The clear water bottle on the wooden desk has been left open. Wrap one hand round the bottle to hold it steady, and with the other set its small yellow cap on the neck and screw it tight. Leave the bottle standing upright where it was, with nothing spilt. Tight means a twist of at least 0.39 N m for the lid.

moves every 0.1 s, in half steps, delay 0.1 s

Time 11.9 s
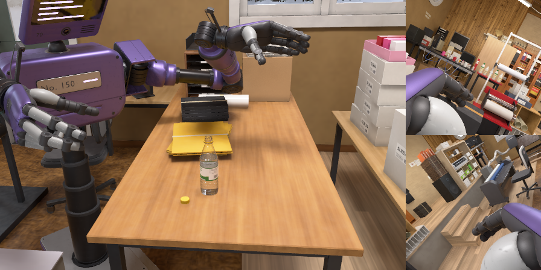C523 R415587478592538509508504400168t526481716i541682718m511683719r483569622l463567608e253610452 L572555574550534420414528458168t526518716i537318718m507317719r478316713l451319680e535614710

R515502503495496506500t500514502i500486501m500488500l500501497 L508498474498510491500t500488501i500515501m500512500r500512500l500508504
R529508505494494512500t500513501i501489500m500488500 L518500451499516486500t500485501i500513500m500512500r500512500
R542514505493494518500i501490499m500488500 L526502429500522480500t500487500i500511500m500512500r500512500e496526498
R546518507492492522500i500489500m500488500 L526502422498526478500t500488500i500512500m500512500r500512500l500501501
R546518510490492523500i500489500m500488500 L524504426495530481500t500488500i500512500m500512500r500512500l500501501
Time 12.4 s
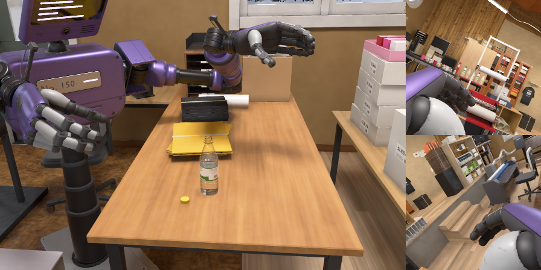C523 R424591479586550512514499401136t526499719i542660719m511663719r483570616l462568604e263606450 L576555558540530413413541474131t527496718i537340720m507338719r478337713l451328684e533617712

R547520514492492522500t500504498i500488500m500488500 L516506432494532482500t500488500i500512500m500512500r500512500l501504502
R546524517490492520500t500510500i500489500m500488500 L510512441491530485500t500496500i500505500m500511500r500511500l501509504e493532498
R548526519490492520500t500512500i500488500m500488500 L505518448487530487500t500497500i500504500m500505500r500505500l501510504e494532495
R546528520490492520500t500512500i500488500m500488500 L499522453487532490500t499500500i500501500m500499500r500503500l500511504
R547528522490492520500t500511500i500488500m500488500 L493528462489532493500t500492500i500505500m500501500r500501500l500511503
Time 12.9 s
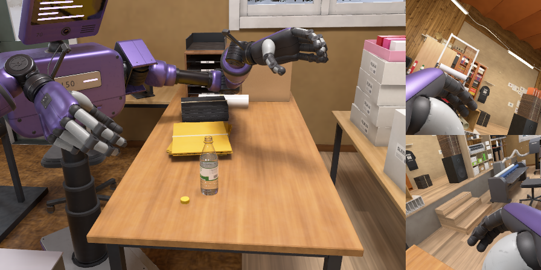C523 R436599482573567513522495403108t526509718i541642720m511645719r483570616l462568604e278601449 L577558540516523404414552498109t527487718i537352719m507351719r478350713l452339689e532619717

R548530523490492520500t500511500i500488500m500488500 L488532469490532497500t500497500i500501500
R547532524490492520500t500511500i500488500m500488500 L482540473490532500500t500494500i500504500m500503500
R545534526491490517500t500511500i500488500m500488500 L476544478492532503500t500502500i500498500m500501500
R542532525491492517500t500511500i500495500m500489500 L471548485496528505500
R538532523491492517500t500511500i500495500m500495500 L466548489499526506500
